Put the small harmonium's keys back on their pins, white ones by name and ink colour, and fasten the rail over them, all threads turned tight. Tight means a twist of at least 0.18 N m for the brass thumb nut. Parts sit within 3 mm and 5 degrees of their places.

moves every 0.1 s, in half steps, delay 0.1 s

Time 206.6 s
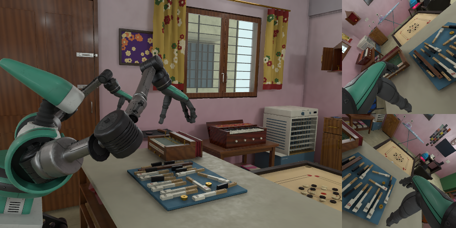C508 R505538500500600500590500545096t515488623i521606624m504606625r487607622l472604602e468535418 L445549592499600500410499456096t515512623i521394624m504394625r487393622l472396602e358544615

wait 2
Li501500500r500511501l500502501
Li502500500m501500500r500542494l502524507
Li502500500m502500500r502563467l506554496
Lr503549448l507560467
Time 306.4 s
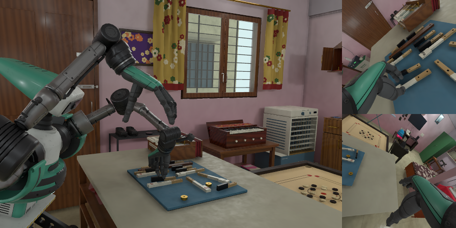C508 R486525425500600500600500502096t515488623i521606624m504606625r487607622l472604602e423532372 L492602526500600500545500411018t516470624i524436625m506436626r490460566l479460559e446527558

hold
hold
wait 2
L500516500
L500532500
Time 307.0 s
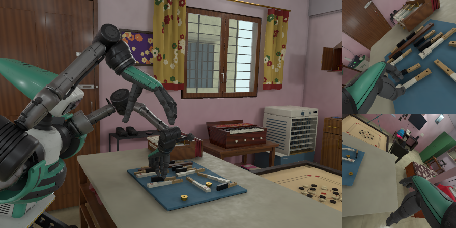C508 R486525425500600500600500502096t515488623i521606624m504606625r487607622l472604602e423532372 L492601526500600500545500411018t516470624i524436625m506436626r490460566l479460559e446527558

L500536500
L500532500t499497500i500503500m500503500
L500518500t499495500i500505500m500505500
Lt500495500i500505500m500505500
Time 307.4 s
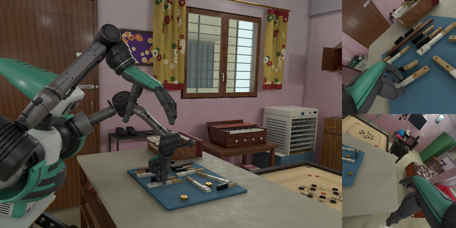C508 R486525425500600500600500502096t515488623i521606624m504606625r487607622l472604602e423532372 L492608526500600500545500411017t515469625i524437625m506437626r490460566l479460559e448530558

Lt500495500i500505500m500506500
Lt500498499i500501499m500501499
L500500500t501494498i499502499m500502498r500500499l500500499
L500498500t501493497i499502499m500502498r500500497l500500497
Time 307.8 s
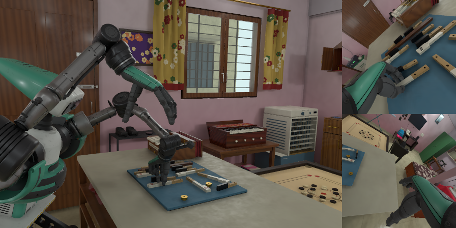C508 R486525425500600500600500502096t515488623i521606624m504606625r487607622l472604602e423532372 L492609526500600500545500411010t515467625i524441626m506441626r490460566l479460559e448531558

L499482507500502500500t501493498m500503499
L500462518500506500500t500494499i500503499r500500497l500500498
L502448541500514500500t500495499r500500497l500500498
L504442565500524500500e462468547
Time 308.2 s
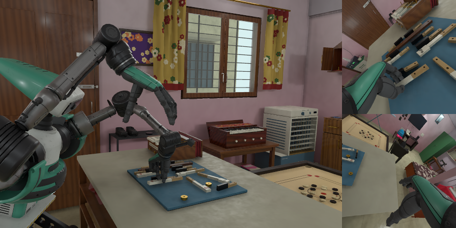C508 R486525425500600500600500502096t515488623i521606624m504606625r487607622l472604602e423532372 L492605528500600500543500410010t515465624i524440625m506441625r490460562l479460556e447529559

L506436588499528503500r500499498l500499498e451468561
L507434600500530504500e446476568
L509434608501528502500e444484568
L508438611501524502500e444490564
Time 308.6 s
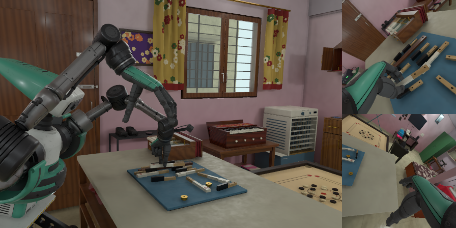C508 R486525425500600500600500502096t515488623i521606624m504606625r487607622l472604602e423532372 L494591547498600499523500403010t515466624i524441625m506441625r491459560l478459554e434523575

L508440611501518502500
L507444614502512504500e457518558
L508450616502506504500
L512454618e471526542
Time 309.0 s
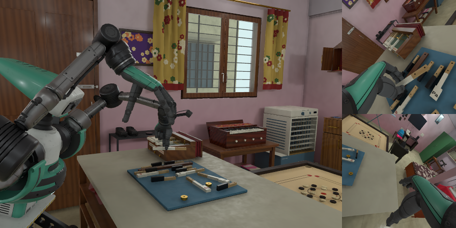C508 R486525425500600500600500502096t515488623i521606624m504606625r487607622l472604602e423532372 L495580568497600499511499401010t515466624i524441625m506441625r491459560l478459554e426524585

L510458619501496502500e480524534
L508466620501488502500e490518520
L510476624501480502500e501510506
L511488623501476502500e513512499
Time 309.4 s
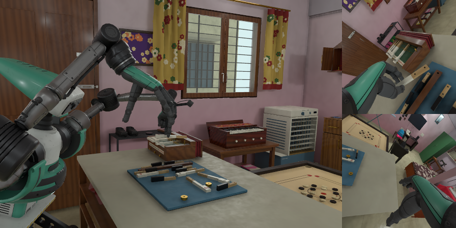C508 R486525425500600500600500502096t515488623i521606624m504606625r487607622l472604602e423532372 L497571593495600498514499401010t515466624i524441625m506441625r491459560l478459554e421528592

L513512618501472502500e525516493
L511538608501468502500e534524488
L508558578503474501500e532532494
L506570546502482499500e522542505
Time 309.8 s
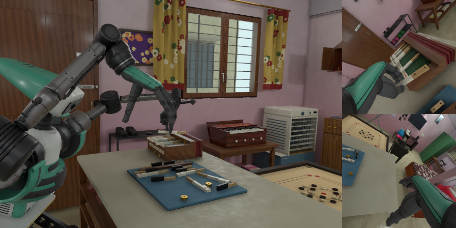C508 R486525425500600500600500502096t515488623i521606624m504606625r487607622l472604602e423532372 L499573618493600496533499406010t515466624i524441625m506441625r491459560l478459554e426532591

L506560522
L502542510502496499500
L501520502
hold
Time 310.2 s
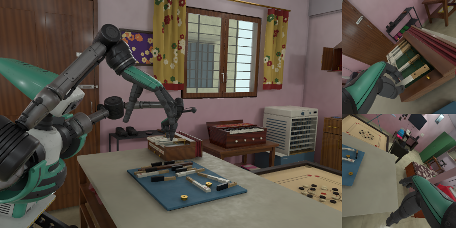C508 R486525425500600500600500502096t515488623i521606624m504606625r487607622l472604602e423532372 L500585625493600496541500409010t515466624i524441625m506441625r491459560l478459554e429539592

hold
hold
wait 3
L503504501
L506508504501500502500
